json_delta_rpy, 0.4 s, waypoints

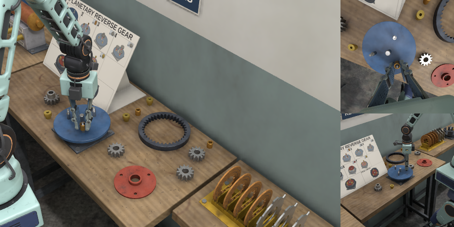R 340 195 84, 0 0 -100, 76 -65 0, 19. Base. Camera -28 -714 934, 48 61 -64, 82 -57 7

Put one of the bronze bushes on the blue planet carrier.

{"arm": {"position": {"x": -0.2, "y": -0.1, "z": -9.5}, "grip": 0.07}, "base": {"forward": -0.3, "left": 0.0, "turn_left": 0.0}}
